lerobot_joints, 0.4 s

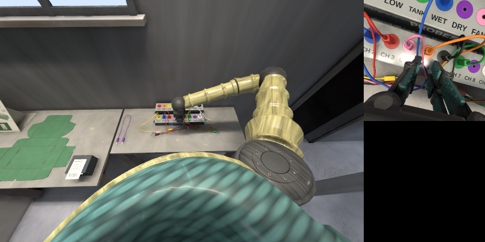R joints 77 63 75 124 53 74 -81, 604 -308 86, 23 -15 -96, -48 -88 2, 23. Torso joints 817. Base. Head -30 54. Camera 113 -39 835, 50 -29 -81, -51 -86 0
{"j1.pos": 76.7, "j2.pos": 62.8, "j3.pos": 74.9, "j4.pos": 123.7, "j5.pos": 52.7, "j6.pos": 74.3, "j7.pos": -81.2, "grip.pos": 21, "t1.pos": 817.3, "forward.pos": 0.0, "left.pos": 0.0, "turn_left.pos": 0.0, "pan.pos": -30.5, "tilt.pos": 54.4}

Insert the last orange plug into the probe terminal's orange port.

{"j1.pos": 81.0, "j2.pos": 64.8, "j3.pos": 77.8, "j4.pos": 129.0, "j5.pos": 58.9, "j6.pos": 80.3, "j7.pos": -83.1, "grip.pos": 56, "t1.pos": 818.0, "forward.pos": 0.0, "left.pos": 0.0, "turn_left.pos": 0.0, "pan.pos": -30.3, "tilt.pos": 54.3}
